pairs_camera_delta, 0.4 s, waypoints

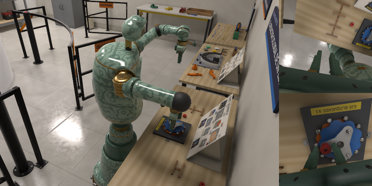R 212 209 1342, -3 83 55, 34 -51 79, 36. L 291 -234 1520, -3 84 54, -36 50 -79, 22. Base. Camera 968, 4 -84 -54

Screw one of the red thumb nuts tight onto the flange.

R: position x=+0 y=+1 z=+0 rotation rx=+0.0 ry=-0.5 rz=-0.2 grip=-36 | L: position x=+0 y=+0 z=+0 | base forward=+0 left=+0 turn_left=+0.0
